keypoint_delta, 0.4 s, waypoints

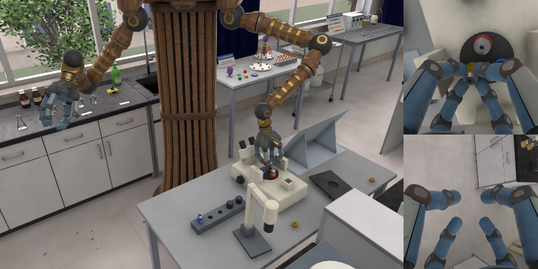R -592 604 1086, -19 71 -68, -98 -10 16, 50, tips 0 -35 179, 35 0 179, 0 35 179, -35 0 179. L 329 941 1262, 20 98 -9, -40 0 -92, 19, tips 0 19 179, 19 -2 178, -2 -19 178, -20 2 178. Base. Camera 1073, -1 52 85, 100 2 0

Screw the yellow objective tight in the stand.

R500500500495499501504501500t500500500i500500500m500500500r500500501 L500499500497500494502500507t500504499i503500499m500496499r496500500 B500500500
